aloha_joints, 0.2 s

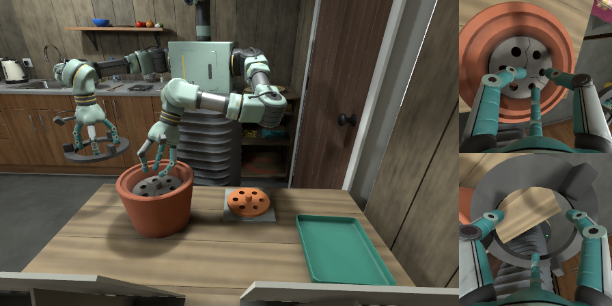R joints 80 46 -78 106 -136 119 -21, 488 -244 219, 1 0 -100, -77 -63 0, 113, tips 0 -64 147, 55 32 150, -56 33 150. L joints 72 23 -75 104 -151 99 9, 546 12 198, 33 -25 -91, 72 -55 41, 37, tips 0 26 147, 23 -13 147, -23 -13 147. Torso joints 406. Base. Camera 1082 386 557, -87 -22 -44, -25 97 1
[1.251, 0.402, -1.307, 1.811, -2.635, 1.723, 0.159, 0.26, 0.000, 0.026, 0.147, 0.023, -0.013, 0.147, -0.023, -0.013, 0.147, 1.398, 0.811, -1.362, 1.850, -2.378, 2.071, -0.367, 0.79, 0.000, -0.064, 0.147, 0.055, 0.032, 0.150, -0.056, 0.033, 0.150, 0.406, 0.000, 0.000, 0.000]

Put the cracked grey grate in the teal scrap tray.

[1.188, 0.409, -1.326, 1.797, -2.670, 1.664, 0.170, 0.25, 0.000, 0.024, 0.147, 0.021, -0.012, 0.147, -0.021, -0.012, 0.147, 1.400, 0.811, -1.362, 1.850, -2.377, 2.073, -0.368, 1.00, 0.000, -0.092, 0.139, 0.103, 0.054, 0.122, -0.102, 0.055, 0.123, 0.407, 0.000, 0.000, 0.000]
